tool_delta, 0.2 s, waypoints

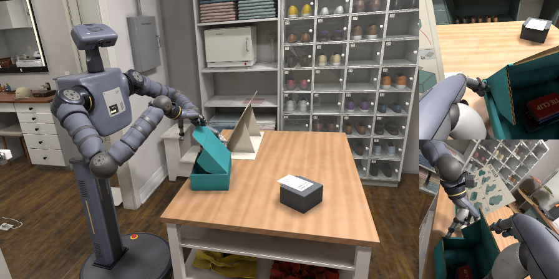R -113 447 1296, 17 96 23, 65 -29 70, 96, tips 15 -12 123, 20 103 125, 4 106 125, -12 107 122, -28 104 102. L -28 598 1425, -7 83 -56, -100 -3 7, 92, tips 16 7 124, 23 -100 126, 6 -99 125, -10 -40 66, -22 -39 60. Base. Camera 1523, -3 36 93, 100 7 0

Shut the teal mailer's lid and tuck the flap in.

R528479526501500500500t500500500i502503499m500500500r500500500l500500501 L489500516501497500486t488487500i497503501m500500500r500500500l500500500 B500500500
